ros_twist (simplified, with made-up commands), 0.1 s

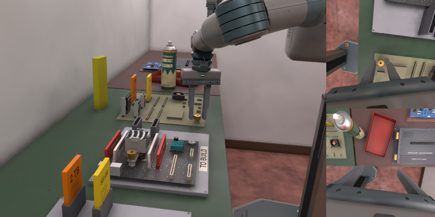R 474 -297 270, 0 0 -100, 0 -100 0, 128. L 419 307 29, 0 0 -100, 92 39 0, 36. Base. Camera 265 1342 411, 25 -91 -33, -96 -27 3

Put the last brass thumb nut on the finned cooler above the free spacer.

right_twist: {linear: {x: 0.000, y: 0.000, z: 0.000}, angular: {x: 0.00, y: 0.00, z: 0.00}}
right_gripper: {position: 0.128}
left_twist: {linear: {x: 0.002, y: 0.005, z: -0.002}, angular: {x: 0.00, y: 0.00, z: 0.00}}
left_gripper: {position: 0.000}
cmd_vel: {linear: {x: 0.000, y: 0.000}, angular: {z: 0.00}}
